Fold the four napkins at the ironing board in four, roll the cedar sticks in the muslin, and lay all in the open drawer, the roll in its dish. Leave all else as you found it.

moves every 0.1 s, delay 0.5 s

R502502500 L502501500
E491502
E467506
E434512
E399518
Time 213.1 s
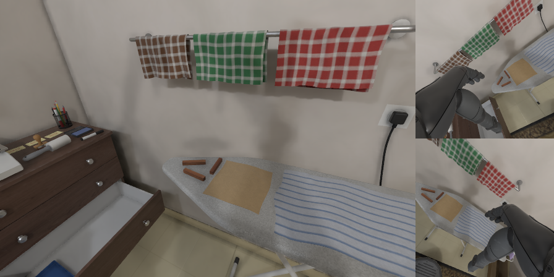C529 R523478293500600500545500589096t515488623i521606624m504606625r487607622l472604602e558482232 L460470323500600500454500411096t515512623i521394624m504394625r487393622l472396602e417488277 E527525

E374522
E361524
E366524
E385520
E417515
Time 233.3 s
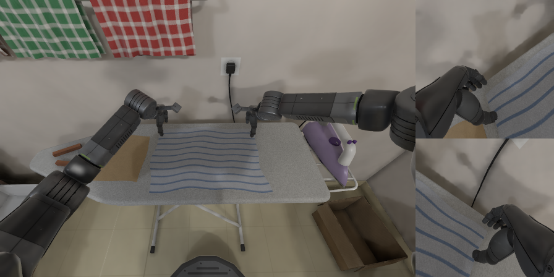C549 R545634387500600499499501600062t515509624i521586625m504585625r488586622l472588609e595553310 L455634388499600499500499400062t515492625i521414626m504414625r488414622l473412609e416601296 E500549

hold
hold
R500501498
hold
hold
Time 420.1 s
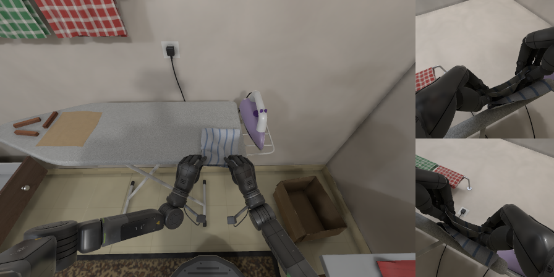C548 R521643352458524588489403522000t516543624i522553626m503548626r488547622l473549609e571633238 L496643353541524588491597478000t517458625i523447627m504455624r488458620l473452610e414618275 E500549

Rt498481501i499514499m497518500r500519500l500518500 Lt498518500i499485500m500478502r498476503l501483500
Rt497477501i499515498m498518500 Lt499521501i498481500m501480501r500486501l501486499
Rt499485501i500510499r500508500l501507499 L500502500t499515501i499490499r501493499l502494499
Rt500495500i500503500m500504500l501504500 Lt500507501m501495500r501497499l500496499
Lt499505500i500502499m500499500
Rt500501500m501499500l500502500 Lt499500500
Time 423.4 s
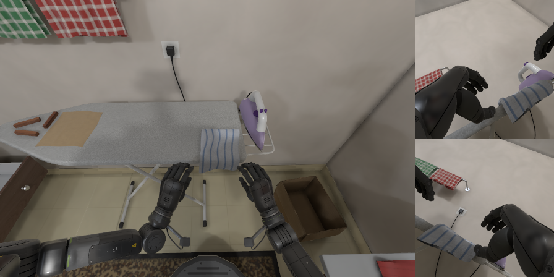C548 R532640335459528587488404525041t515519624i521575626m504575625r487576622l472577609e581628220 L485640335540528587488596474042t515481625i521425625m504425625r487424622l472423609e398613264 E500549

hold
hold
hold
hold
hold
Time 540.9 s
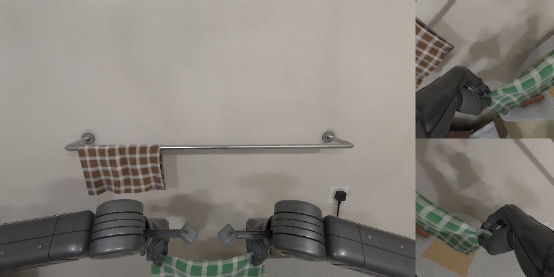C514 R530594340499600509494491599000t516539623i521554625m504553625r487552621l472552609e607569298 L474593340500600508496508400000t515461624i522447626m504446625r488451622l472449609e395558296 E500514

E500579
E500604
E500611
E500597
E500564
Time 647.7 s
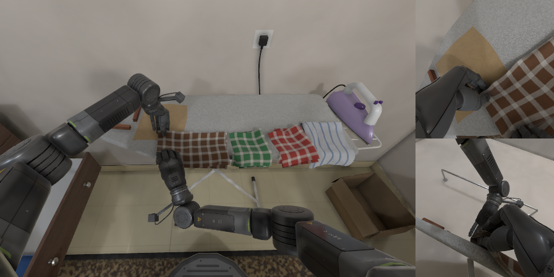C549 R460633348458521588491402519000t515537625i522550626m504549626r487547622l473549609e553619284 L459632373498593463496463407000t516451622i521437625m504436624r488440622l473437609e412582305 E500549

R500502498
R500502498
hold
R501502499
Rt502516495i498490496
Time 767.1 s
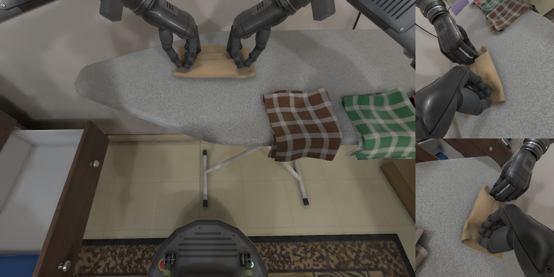C561 R524578350500600500400500508003t515538624i521555625m504556625r488557621l473559609e601548297 L486577349500600500401500490004t515462624i521444625m504444625r487443622l473441609e406533296 E500549

R504502491 L500501493
R503502492i499500499 L500502493
R502503493 L499502494m501500500
R502502494
R502502496m499500500 L499501497
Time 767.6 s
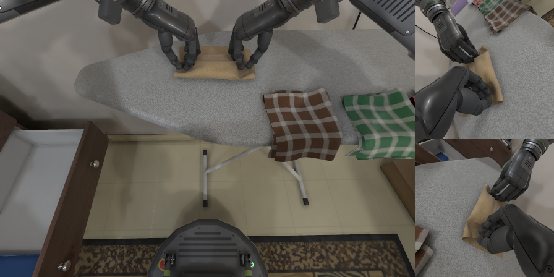C561 R525577348500600500400500508003t515538624i521556626m504556626r488557621l473559609e603548296 L486577347500600500400500490004t515462624i521444625m503444626r487443622l473441609e404533295 E500549

R501502497
Ri501499500 L500502498
hold
hold
R501497499 L499497499
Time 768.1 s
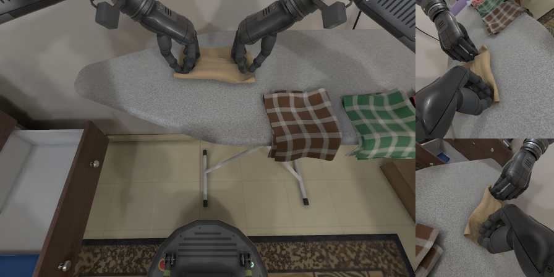C561 R526577345500600500400500508003t515538624i520556625m505556625r488557621l473559609e605548294 L486577345500600501400500490003t515462624i521444625m504444625r487443622l473441609e403533294 E500549

R501492499 L498492499m499500500
R501488499 L498488500
R500488499 L499488500
R500493499 L499493499499501500500
R500498500499500500500
L500501499500500500500
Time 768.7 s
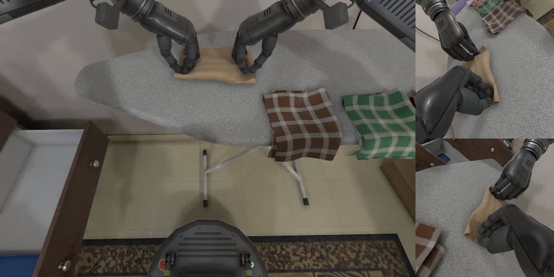C561 R527577344500600500400500508003t515538624i521556625m504556625r488557621l473559609e605548294 L486577344500600500400500490003t515462624i521444625m504444625r487443622l473441609e403533294 E500549

R500500499500500500500 Lm501500500
R500500498
hold
R500500500t500494500i500506500m500506500r500505500l500505500 L500499500t500506500i500494500m500494500r500494500l500494500
R500498502t500489500i500512500m500511500r500510500l499511500 L500497502t500512500i500488500m500488500r500489500l500491500
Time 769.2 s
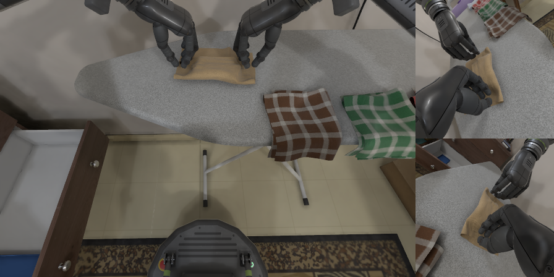C561 R527573344500600500400500508003t515538624i521555625m504556625r488557621l473559609e605547294 L485573344500600499400500491003t515462624i521444625m503444625r487443622l473441609e403532294 E500549

R499494504t500484500i500516501m501513500r500516500l500512501 L500494504t500516500i500484500m500486500r500484500l499486500
R499491506t500485500i500515500m500514500r500514500l500512501 L500491506t500515500i500486500m500486500r500487500l500488501
R498490508i500509500m500510500l501510500 L501490509r500491500l500490500
R498490510501500500500m500506500r500504500 L501491511
R498493511 L501494512
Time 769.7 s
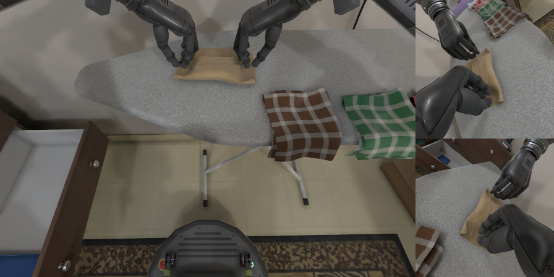C561 R527573345500600500400500508005t515537624i521556625m504557625r488558621l473559609e605547294 L485573345500600500400500490005t515463624i521443625m504443625r487442622l473440609e403531294 E500549

R498497511 L502497512
R497500511 L502500512e514496507
R497501512 L502501513
R496501512 L502501514
R496502513 L503502514
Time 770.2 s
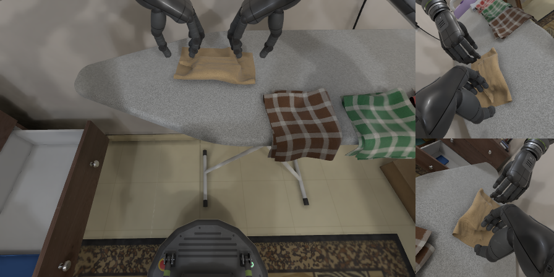C561 R526568348500600500400500508041t515519624i521575625m504575625r488575621l473577610e601544296 L485568349500600500400500490041t515481624i521426625m504425625r487425622l473423609e406530296 E500549

R496503513 L503503514
R496504513 L504504515
R495504512 L504504515
R494505512e485495506 L504505514
R496505510 L502505511
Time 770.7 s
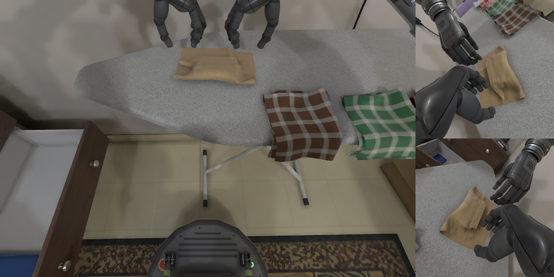C561 R525567355500600500400500508042t515518624i521575625m504575625r488575621l473578609e596543299 L486567356500600500400500490042t515482624i521425625m504425625r487424622l473423609e412530298 E500549

R497504507 L502505508
R498503504 L501503505
hold
L500501499
hold
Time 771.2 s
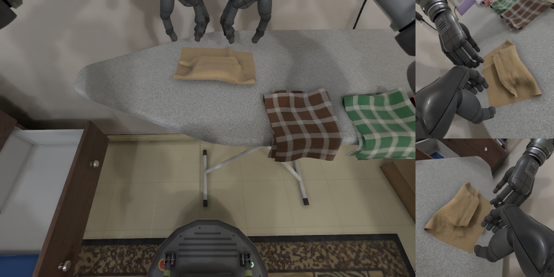C561 R523569362500600500400500508042t515518624i521575625m504575625r488575621l473578609e590543302 L488569364500600500400500491042t515482624i521425625m504425625r487424622l473423609e420532302 E500549

hold
R500501498500501500500 L501502499500501501500
R501503497500502500500 L502503498
R502504496500503500500 L504504497500502500500
R502505495500505500500 L504505497501503500500
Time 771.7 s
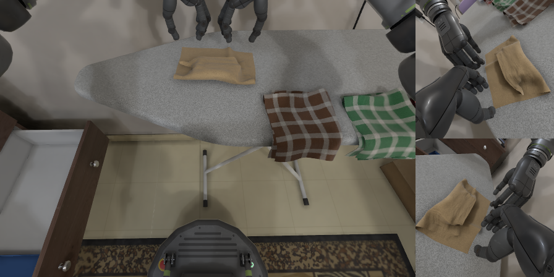C561 R522570364500600500400500508042t515518624i521575625m504575625r488575621l473578609e587543303 L489570366500600500400500491042t515482624i521425625m504425625r487424622l473423609e423533303 E500549

R502506495500506500500 L504507498501504500500
R502508495500506500500 L504508498500504500500
R501509496500505500500 L503508498500504500500
R501508497 L503508498
R501507498500502500500 L502508498
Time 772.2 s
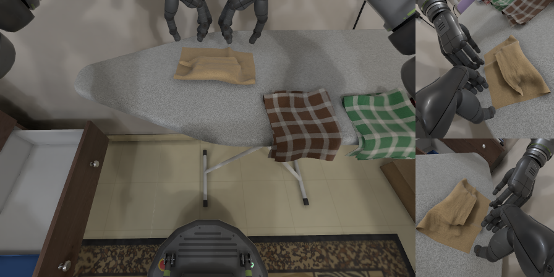C561 R522571364500600500401500510042t515518624i521575625m504575625r488575621l473578609e589543303 L489571366500600500400500492042t515482624i521425625m504425625r487424622l473423609e423533303 E500549

R500507499 L501507499
R500507499 L500506499
R500505498 L500505499
hold
R500501499
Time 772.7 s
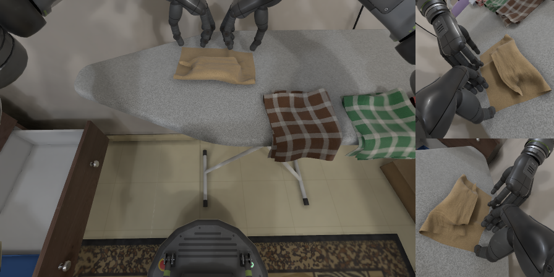C561 R523575362500600500402500519042t515518624i521575625m504575625r488575621l473578609e593545301 L491575366499600500400499498042t515482624i521425625m504425625r487424622l473423609e425535304 E500549

hold
hold
hold
hold
R499502499 L499502499
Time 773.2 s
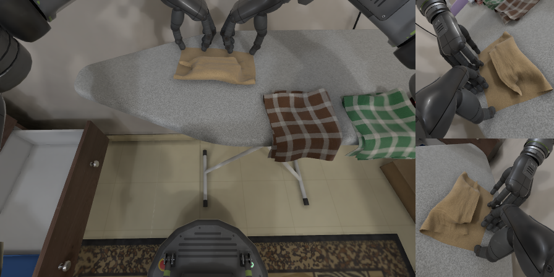C561 R523577362500600500402500520042t515518624i521575625m504575625r488575621l473578609e594547301 L492577366500600500400500498042t515482624i521425625m504425625r487424622l473423609e425537305 E500549

R499503499 L500503499
R500504499 L500504499
R500504499 L500504498
R500505499 L499504499
Lt500499500i500499501
Rt501500500
R500504499
L500505499i499499500
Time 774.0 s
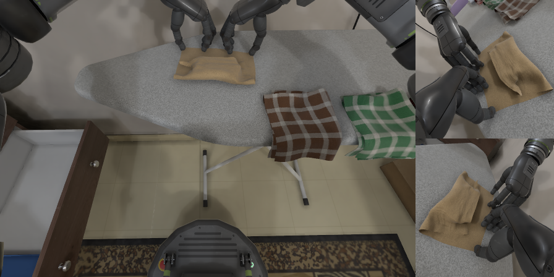C561 R523578362500600500402500520042t515518624i521575625m504575625r488575621l473578609e593547301 L492578366500600500400500498042t515482624i521426625m504425625r487424622l473423609e425537305 E500549

hold
Li499498500
L499504499
Ri499501500
L499504499500500501500
hold
Ri500501501 Li500498500
Rt501503500i500498500m500497500r500498500l500498500 Lt500497500i500501500m500502500r500504500l500503500
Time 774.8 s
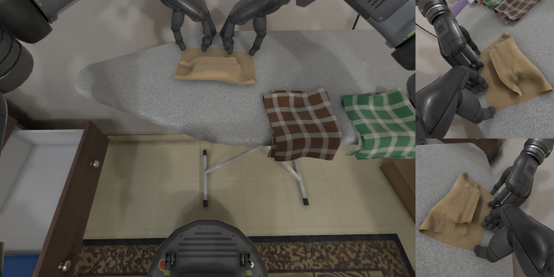C561 R523578363500600500402500520042t515518624i521575625m504575625r488575621l473578609e593547301 L492578366500600500400500499041t515481624i521426625m504425625r487424622l473423609e425537305 E500549

R499504499t501505500i501495500m500495500r500496500l500496500 L501504500t500495500i500504500m500505500r500506500l500505500
R498504499i501494500r500496500l500496500 Ll500505500
R498503500m500495500r500496500l500496500 L502504499t500495500i500504500m500505500r500506500l500505500
R497504500t500505500i500495500m500495500r500496500l500496500 L501504499t500496500i500504500m500505500r500506500l500505500
R497504500t500505500i500494500m500495500r500496500l500495500 L502504499t500496500i500504500m500505500r500506500l500505500
R497504499t500505500i500494500m500495500r500496500l500495500 L502504499t500495500i500504500m500505500r500506500l500505500
R497504500t500506500i500494500m500495500r500496500l500495500 L502504499t500495500i500504500m500505500r500506500l500505500
R497504500t500506500i500493500m500495500r500496500l500495500 L502504500t500494500i500504500m500505500r500506500l500505500
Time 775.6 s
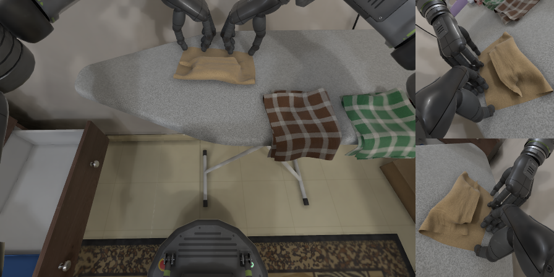C561 R523578363500600500402500520036t515519624i521571626m504570625r488572621l473574609e593547301 L492578366500600500400500499034t515478624i521428625m504430625r487430622l472427609e426537305 E500549

Rt500506500i500493500m500495500r500496500l500495500 L502504500t500494500i500504500m500505500r500506500l500505500
R498504499t500507500i500492500m500495500r500496500l500495500 L502504499t500494500i500505500m500505500r500506499l500505500
R498504499t500506500i500492499m500495500r500496500l500495500 L502504499t500493499i500505500m500505500r500506499l500505500
R498504499t500506500i500491499m500495500r500496500l500495500 L503504499t500492499i500506500m500505500r500506500l500505500
R499504499t500506500i500491499m500495500r500496500l500494500 Lt500493500i500506500m500505500r500505500l500505500
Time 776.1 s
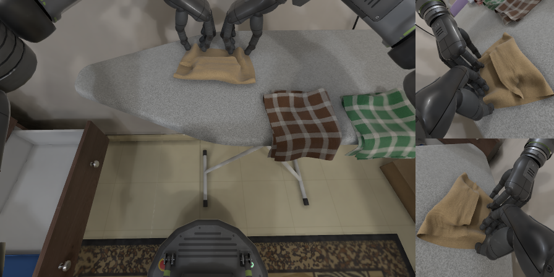C561 R521578363500600500402500520025t515524625i521565626m504563625r488566621l472567609e592547302 L494577366499600500400499499025t515474625i521432625m504437625r487439622l472435609e427537305 E500549

R499504499t500507499i499492499m500495500r500496500l500494500 L501504499t500495500i500506500m500505500r500505500l501505500
Rt500507500i499497499m500495500r500496500l500494500 Lt500495500i500506500m500505500r500504500l501505500
Rt500506500m500494500r500496500l500494500 Lt500494500i500507500m500505500l500505500
Rt500505500m500495500r500496500l500494500 Lt500494500m500505500l500504500
R501505500t500507500r500496500 Lt500494500i500502499l500503500
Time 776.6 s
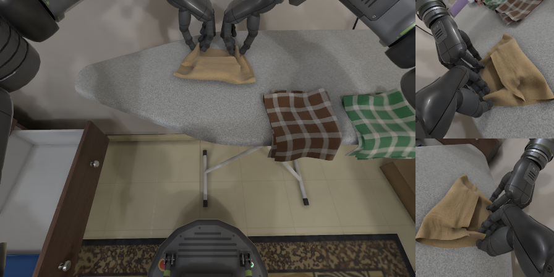C561 R520577363500600500402499520010t515531625i522558627m504555626r488559621l472559609e591547302 L495577366500600500400500499010t515466624i521438626m504445625r487448622l472443609e428537306 E500549

Rt500507499r500496500 Lt500493499m500504499
Rt500508499r500496500 Lt500495498i500507498m500503498
R500504499t500507497i500494498m500497498r500495500 L498505499t500491496i500509498m500504497
Rt500511495i500492497 Lt501487494i499512497m500505497
Rt501517494i499487496m501495497 Lt501486494
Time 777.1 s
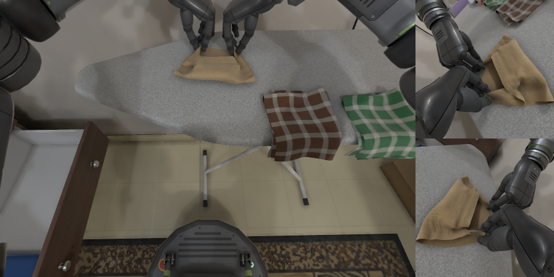C561 R519577363499600500402499520000t515539625i521556627m504548626r488553621l472550610e591547302 L496577366500600501400500498000t515460625i521443627m504450627r487453622l472450609e428537306 E500549

hold
hold
Li499511496m501502499
hold
R499503500
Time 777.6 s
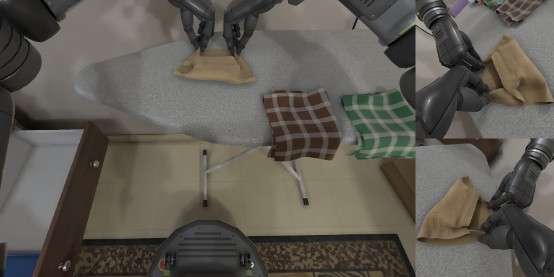C561 R520578363500600500402500520000t516542625i521555626m504547625r488547622l472548609e591547302 L496577366500600500400500498000t515457624i522445627m504453625r487453622l472451609e428537306 E500549

R499502500 L497503498
R499500499 L497502498
R498498498 L497500498
R498496498 L497498497500501500500
R498494497 L497496495
R498494496500499500500 L498495494500500500500
R498495496500497500500 L498495494500499500500
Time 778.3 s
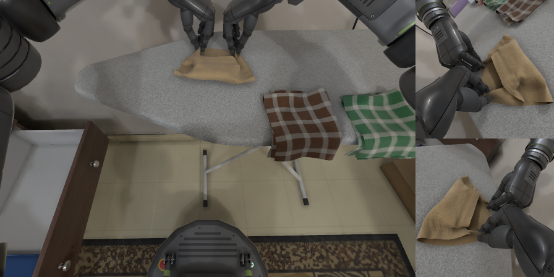C561 R520577363500600500402500520000t515542626i521554627m505546625r488547621l472548609e591547302 L496577366500600500400500498000t515457624i521445627m504454624r487453622l472451609e428537306 E500549

R499497496500497500500 L498496495499498500500
R499497496500497500500 L499497495500498500500
R499498495 L500498494500498500500
R499498496500498500500 L500498495
R499499497 L499499497
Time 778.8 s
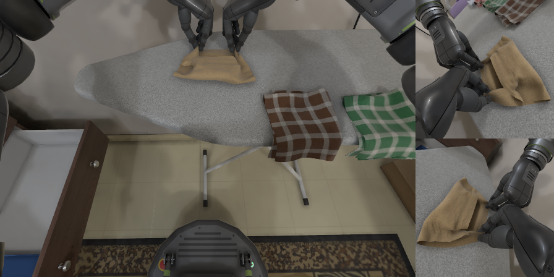C561 R519575362500600500402500519000t515542626i521554627m505546625r488547621l472548609e591546302 L495576365500600500400500499000t515457624i521445627m504454624r487453622l472451609e426536305 E500549

R499500498
hold
hold
hold
hold
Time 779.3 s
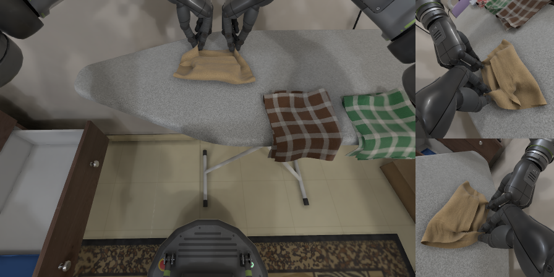C561 R519573360500600500401500515000t515542626i521554627m505546625r488547621l472548609e590545302 L494574362500600500400500496000t515457624i521445627m504454624r487453622l472451609e424535304 E500549

hold
L500502498
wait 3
R500500499 L500499498
R500498498500499500500 L500498497500499500500
R500496497 L500496496
R500495497500498500500 L499495496500499500500
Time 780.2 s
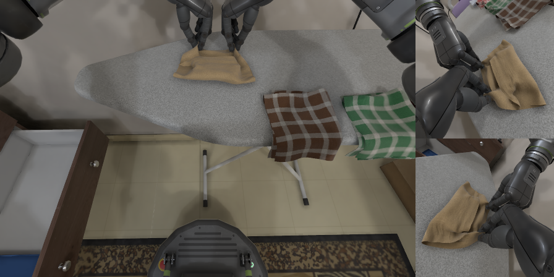C561 R518573360500600500401500514000t515542626i521554627m505546625r488547621l472548609e590545302 L494574362500600500400500496000t515457624i521445627m504454624r487453622l472451609e423535304 E500549

R500496496 L499494495500499500500
R499496495501498500500 L499494494501498500500
R499496494502498499500 L500495493502498500500
R499496493503498499500 L500496491503498500500
R500498492504498500500 L500498490503498499500
R500499491504498500500 L499499490504498499500
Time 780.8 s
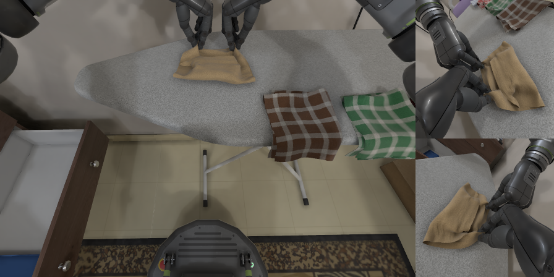C561 R519572360500600500401500513000t515542626i521554627m505546625r488547621l472548609e590545302 L494572361500600500400500495000t515457624i521445627m504454624r487453622l472451609e423534303 E500549

R500499491504498500500 L499499490504498500500e489493494
R499500490504498500500 L499499490505499500500
R500500490505499500500 L499500490505500500500
R499501490505500500500 L499502490505500500500
R499501491505500500500 L500501490505500500500
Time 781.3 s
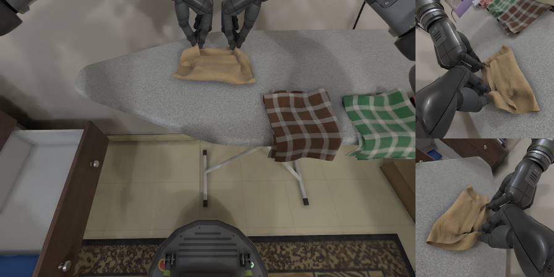C561 R518570357501600504400500510000t515542626i521554627m505546625r488547621l472548609e592544301 L494570358500600503400500492000t515457624i521445627m504454624r487453622l472451609e418533301 E500549

R500502491505500500500 L500501491505500500500
R500501492504500500500 L500501492
R500501494e505496497 L500501494502500500500
R499501497501500500500
L499501498501500500500
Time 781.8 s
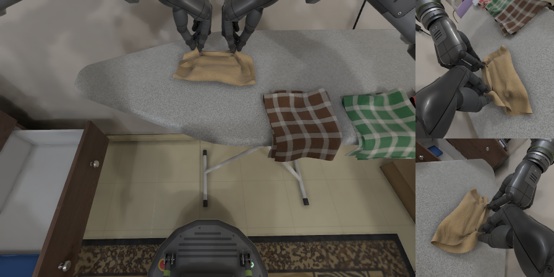C561 R518569353500599512400500507000t515542626i521554627m505546625r488547621l472548609e597545299 L494569354500599511400501490000t515457624i521445627m504454624r487453622l472451609e412530298 E500549

hold
hold
hold
R500501497502500501500 L500501498501500500500
R500501496503500501500 L500501496503500500500
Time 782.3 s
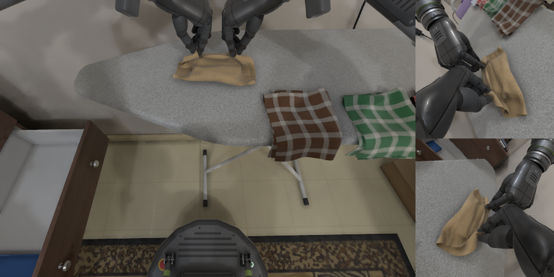C561 R518569351500599517400499507000t515542626i521554627m505546625r488547621l472548609e600544297 L494569351500599517400501490000t515457624i521445627m504454624r487453622l472451609e409530297 E500549

R500501494505500500500 L500501494505500500500
R500500492506500500500 L500500492507500500500
R500501490508500500500 L499501491508500500500e491494493
R500501490509500500500 L500501490509500500500e491491492
R500501490509500500500 L500501490509500500500
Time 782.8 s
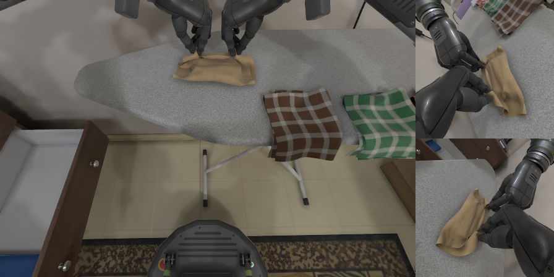C561 R518569350500598519400498507000t515542626i521554627m505546625r488547621l472548609e600544297 L494569351500598518400501490000t515457624i521445627m504454624r487453622l472451609e408530296 E500549

R500501490509500501500 L500501490509500500500
R500501489509500501500 L500501490510500500500
R500501489510500500500 L500501489510500500500
R500501489510500500500 L500500489510500500500
R500501490510500500500 L499501489509500500500
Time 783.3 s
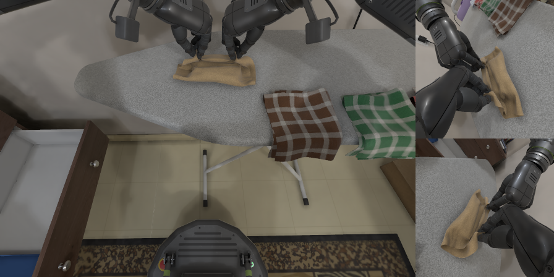C561 R518569347500595531400497507000t515542626i521554627m505546625r488547621l472548609e605545294 L494569348500595531400503490000t515457624i521445627m504454624r487453622l472451609e404527293 E500549

R499501490509500500500 L500502489509500500500
R499501489510500500500 L500501490510500500500
R500501489510500500500 L500501490510500500500
R501502490510500500500 L500502490510500500500
R500502491510500500500 L500503490510500501500
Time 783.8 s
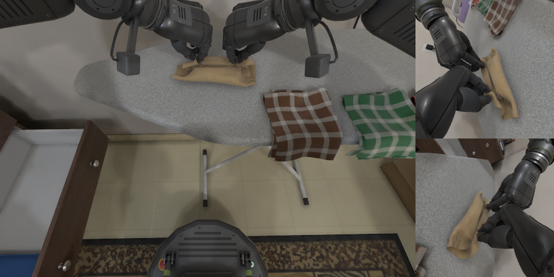C561 R518569343499588547400495507000t515542626i521554627m505546625r488547621l472548609e611546290 L494569344499589547401504491000t515457624i521445627m504454624r487453622l472451609e399525290 E500549

R500502492509500500500e505499494 L500502491509500500500e497500497
R500501493507500500500 L500501493507500500500
R499501494505500500500 L500500494505500500500
hold
hold
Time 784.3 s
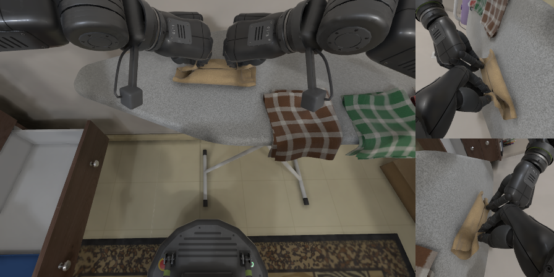C561 R518569339499579561400494506000t515542625i521554627m505546625r488547621l472548609e615547286 L494569340499579561401506492000t515457624i521445627m504454624r487453622l472451609e396525287 E500549

hold
R500500499
hold
R500500498501500500500 L500501498501500500500
R500501497502500500500 L500501497502500500500
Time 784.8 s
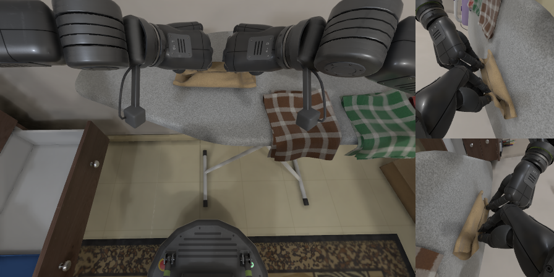C561 R518570337499573568400494505000t515542625i521554627m505546625r488547621l472548609e617549285 L494569338499573568400506492000t515457624i521445627m504454624r487453622l472451609e395526287 E500549

R500501496503500500500 L500502495503501500500
R500501495504500500500 L500502493504501500500
R500500494504500500500 L499502493504500500500
R500500495504500500500 L499501494504500500500
R500501496
hold
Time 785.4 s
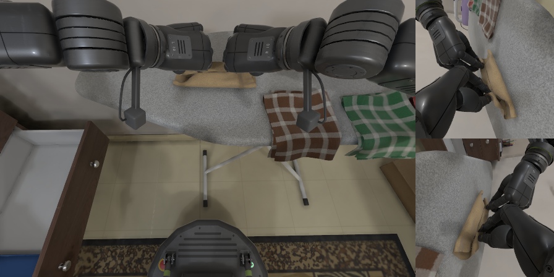C561 R518570337499572569400494505000t515542625i521555627m505546625r488547621l472548609e617549284 L494569338499572569400506492000t515457624i521445627m504454624r487453622l472451609e395527287 E500549

R500501499
hold
hold
Rt501516494i500489496l500501500 L499501498
R501500499t500508497i500495498m499503500r499506501l499505500 L498501498t501495498i499505498m500496501r500494501l499495501
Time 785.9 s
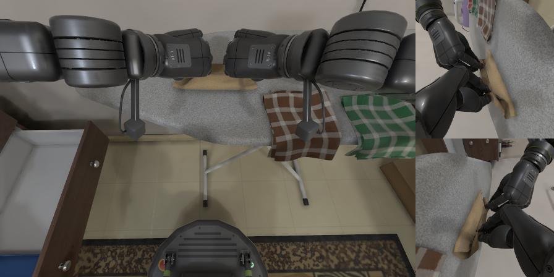C561 R518569335499568573400493505000t515542625i521555627m505546625r488547621l472548609e618550283 L494569336500568573400506493000t515457624i521445627m504454624r487453622l472451609e393529286 E500549

R503500499500500499500t500493499i500507499m499511501r499514501l499515501 L497501499t500509500i500494499m500485501r499487501l498487501
R504500499t499484499i499514499m499521500r500517500l500522501 L496501499t500519501i500488499m500480501r499476502l499480501
R505501499t499480500i500517500m500517501r500519501l501517500 L496500499499499500500t500521501i500485499r500484499l501481499
R504501499499500500500t500485500i500511500m500513500r501511499l501508499 L496500498t500514500i500489499m500488500r501490499l502488499
R503500499t500493500m500506500r500507500l501504499 L496500499t500505500i500495500r501497498
R502500499i500499499r500502499 Li500499500
L498501499
